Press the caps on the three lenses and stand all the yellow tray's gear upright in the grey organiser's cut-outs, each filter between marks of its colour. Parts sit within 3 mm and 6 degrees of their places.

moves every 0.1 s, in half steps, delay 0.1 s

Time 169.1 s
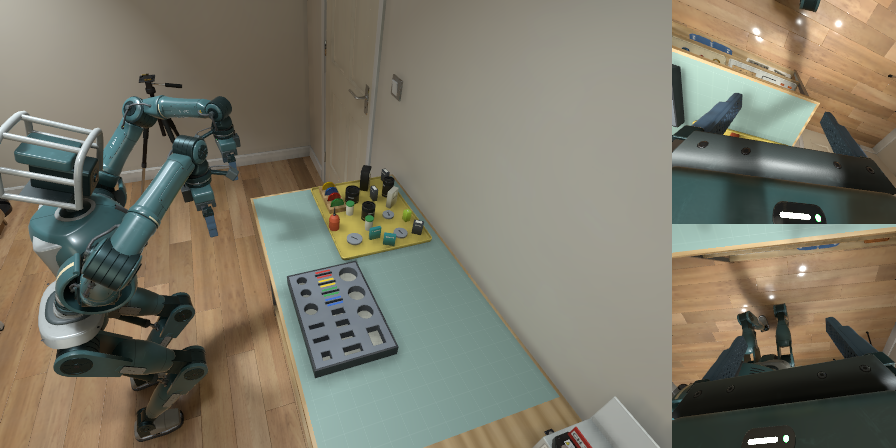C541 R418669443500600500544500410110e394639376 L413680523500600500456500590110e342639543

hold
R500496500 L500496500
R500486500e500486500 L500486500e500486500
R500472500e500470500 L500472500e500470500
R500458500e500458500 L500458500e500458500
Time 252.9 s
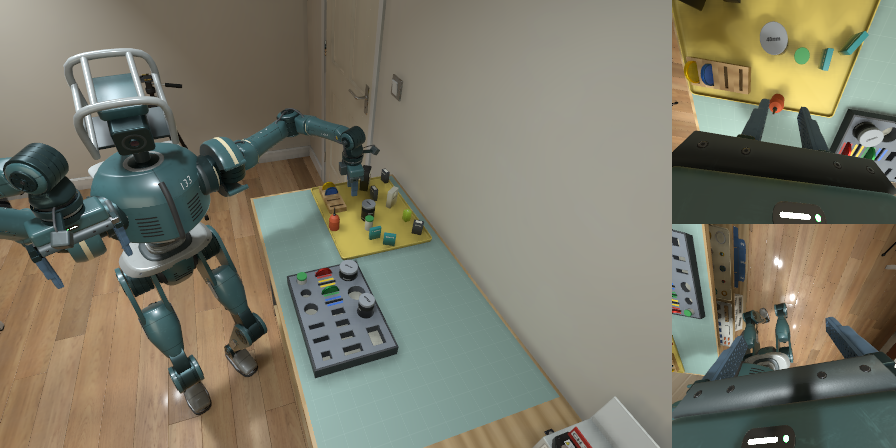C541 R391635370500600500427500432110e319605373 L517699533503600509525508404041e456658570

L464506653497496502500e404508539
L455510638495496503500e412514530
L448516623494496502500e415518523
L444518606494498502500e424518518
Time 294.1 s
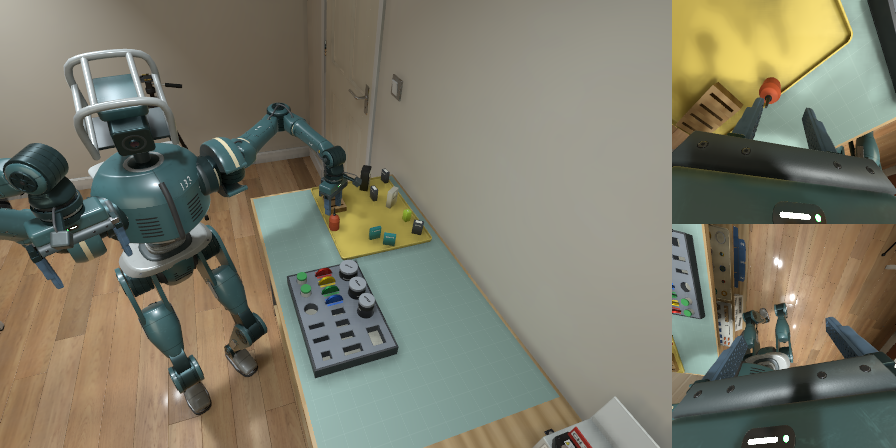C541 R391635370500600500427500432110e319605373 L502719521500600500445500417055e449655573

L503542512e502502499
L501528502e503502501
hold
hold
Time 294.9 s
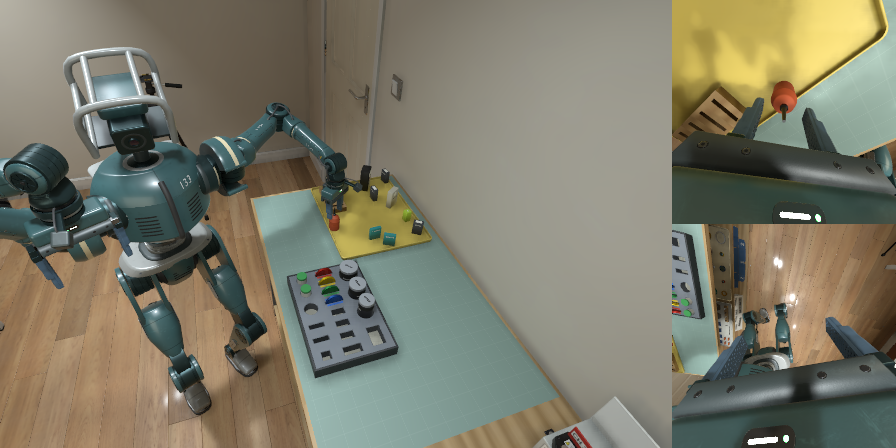C541 R391635370500600500427500432110e319605373 L503727524501600500445500417055e449655573

L500532500
L500540500
L500536500
L500524500
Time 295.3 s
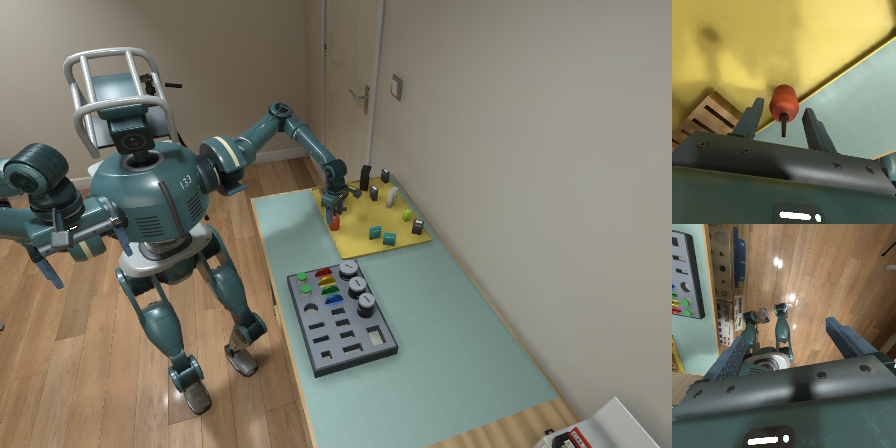C541 R391635370500600500427500432110e319605373 L503735524500600501444501417055e452655572

L500512500
hold
hold
L500500500500500500480
hold
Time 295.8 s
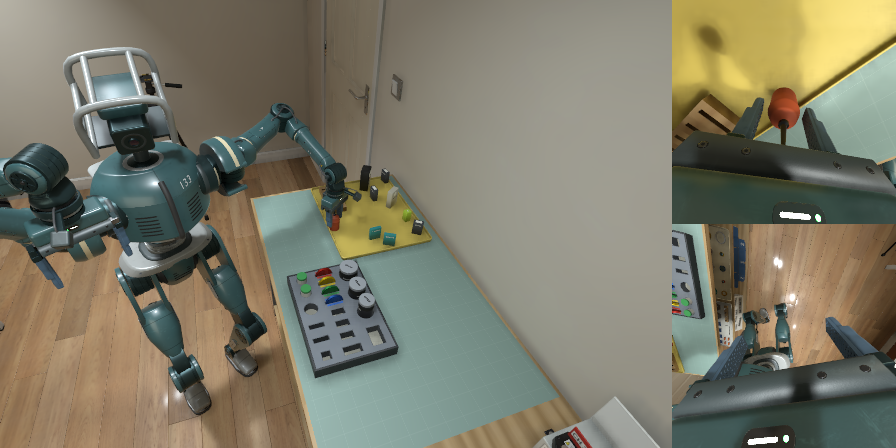C541 R391635370500600500427500432110e319605373 L503736524500600501444501417055e452655572

hold
hold
hold
hold
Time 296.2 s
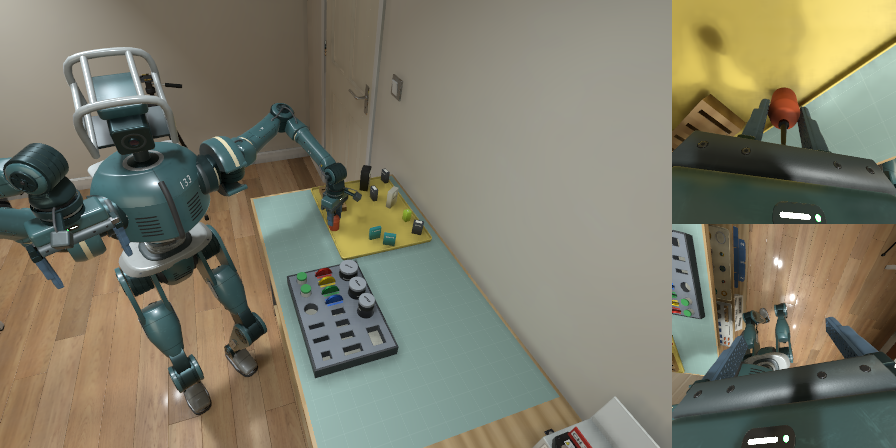C541 R391635370500600500427500432110e319605373 L503736524500600501444501417040e452655572

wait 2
L500484500
L499466498
L499452491
L497450476e498506501
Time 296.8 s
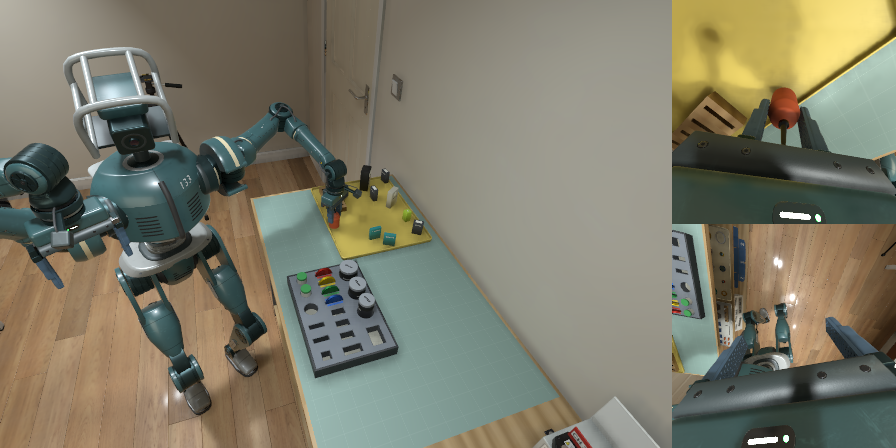C541 R391635370500600500427500432110e319605373 L503730523501600501444501417040e451655573

L493452445
L489460415
L485466398
L483474395
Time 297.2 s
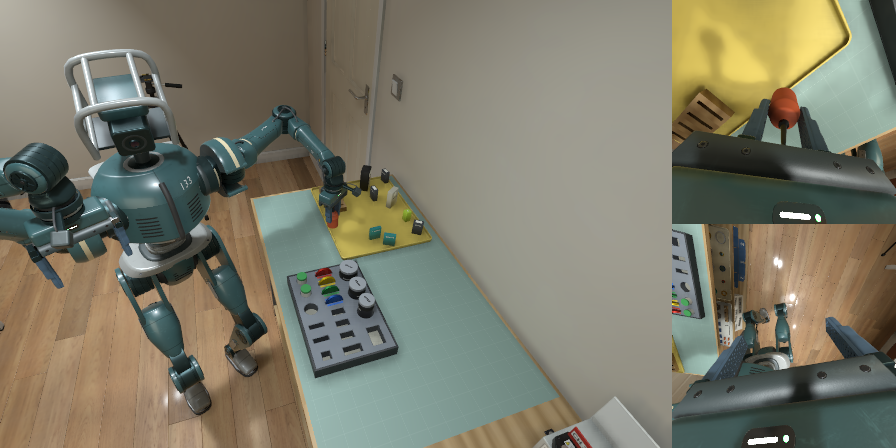C541 R391635370500600500427500432110e319605373 L501722508501600501444501417040e459657569

L483476390
L481480389
L483484388
L483486390
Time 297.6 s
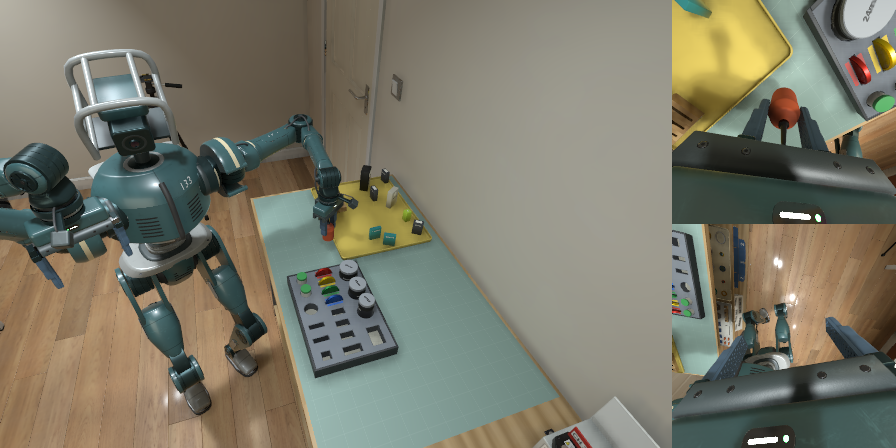C541 R391635370500600500427500432110e319605373 L497717485501600501444501417040e476660556

L484488389
L483490390
L481492389e562510399
L483494388
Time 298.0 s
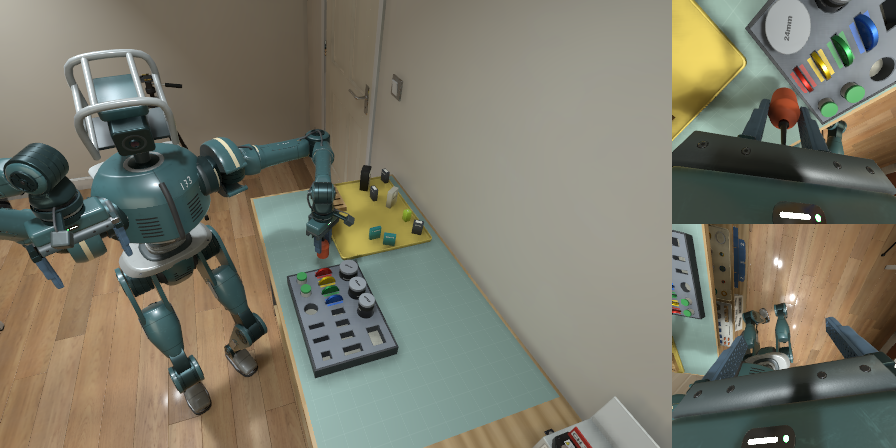C541 R391635370500600500427500432110e319605373 L493715462500600501444501417040e490664536

L483496388
L481502389
L481508389
L485516394
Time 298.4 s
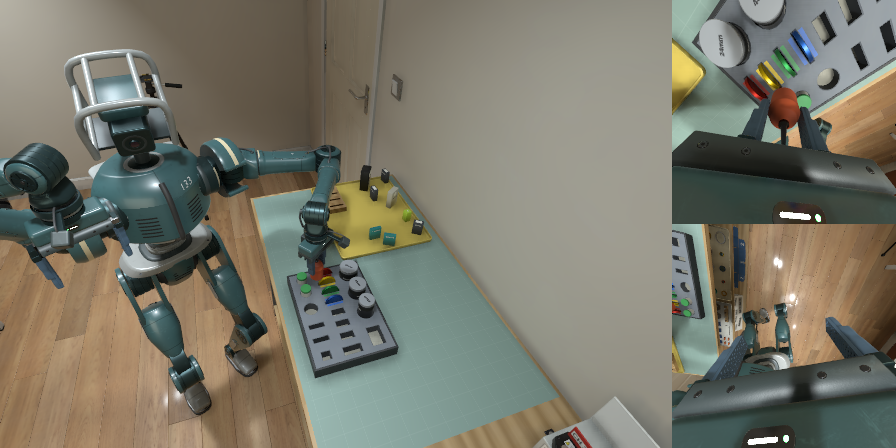C541 R391635370500600500427500432110e319605373 L490715441500600501444501417040e496665518

L486530407497500499500
L490540428
L493542459
L499534484
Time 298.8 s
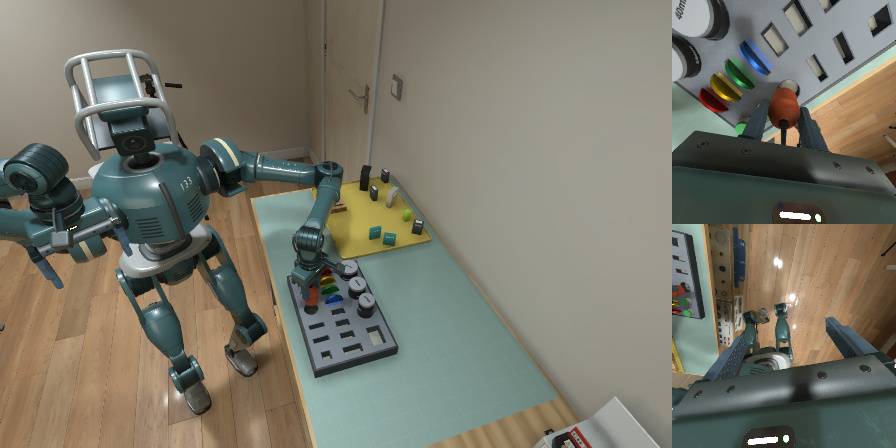C541 R391635370500600500427500432110e319605373 L487723423501600501444501417040e497670497

L501520497
L501506502
hold
hold
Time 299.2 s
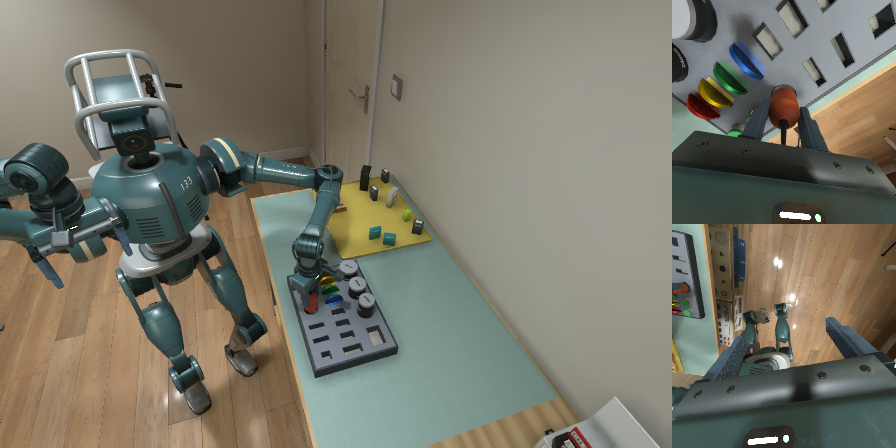C541 R391635370500600500427500432110e319605373 L487725423501600500444500417040e497671497

L500500500
L500504500
L500510500501498502500
L499512503
L498512501500500500500
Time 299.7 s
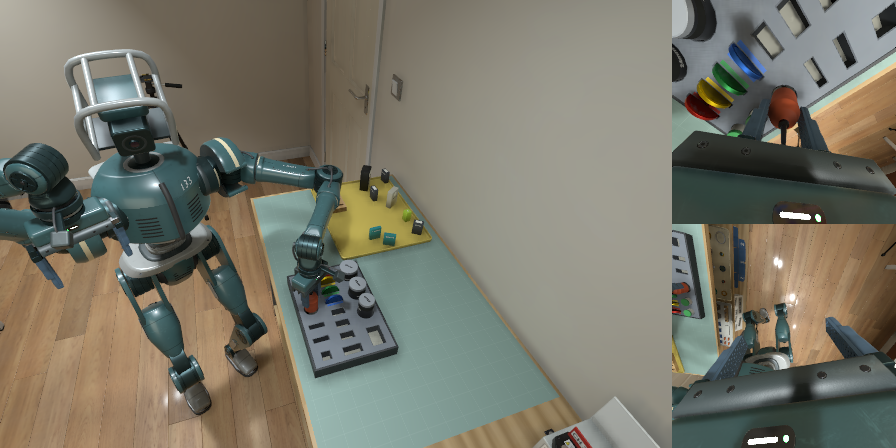C541 R391635370500600500427500432110e319605373 L487727423500600501445500417040e497672497

L500512500
L500512500
L500512500
L500510500
